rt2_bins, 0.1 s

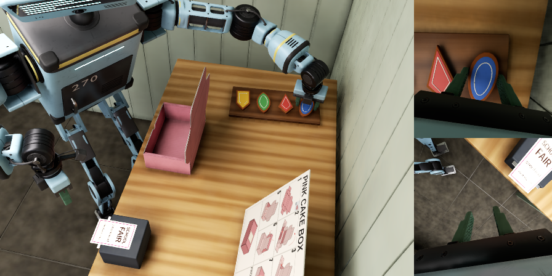R 405 -298 162, 0 0 -100, 100 0 0, 40. L 535 606 26, -14 23 -96, 87 50 -1, 57. Base. Camera 1126 -373 1118, -50 41 -77, 64 77 -1

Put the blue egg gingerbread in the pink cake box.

0 128 128 128 128 128 128 162 128 128 128 128 128 128 135 128 128 128
